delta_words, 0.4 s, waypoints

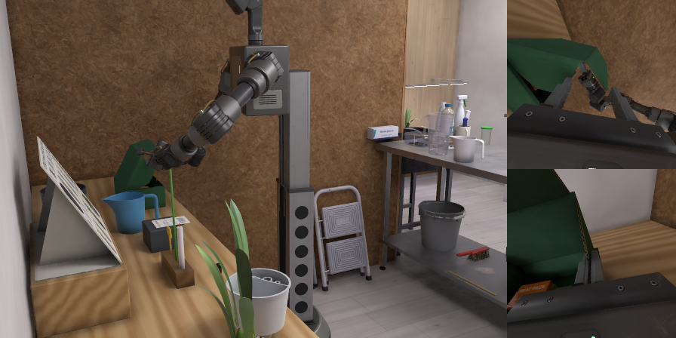R -535 491 2152, -91 13 -39, -39 1 92, 2. L -408 396 1919, -42 14 90, 42 -84 33, 70. Base. Camera 624, 0 23 97, 100 2 0

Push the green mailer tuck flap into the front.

R left 1 away 1 tipaway 0 close 2 L left 25 up 8 near 8 tipnear 17 ccw 1 tipleft 3 open 23 B500500500
